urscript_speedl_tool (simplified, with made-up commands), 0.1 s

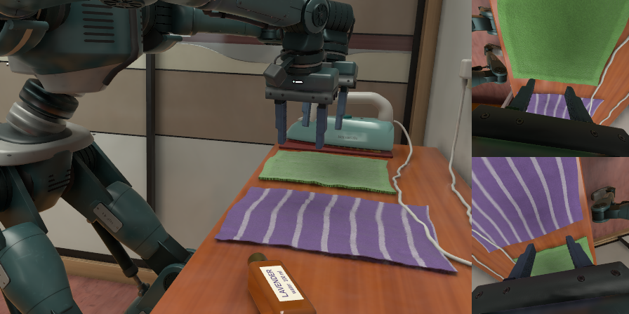R 118 162 809, 8 98 19, -92 0 39, 55. L 179 156 953, -7 98 -19, 93 -1 -38, 55. Base. Camera 993, 1 24 97, 100 -4 0

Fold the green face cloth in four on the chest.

right: speedl(in_tool([0.000, 0.000, 0.000, 0.00, 0.00, 0.00]), a=5)
right: rq_move(126)
left: speedl(in_tool([0.000, 0.000, 0.000, 0.00, 0.00, 0.00]), a=5)
left: rq_move(129)
set_base([0.072, 0.142, 0.26])
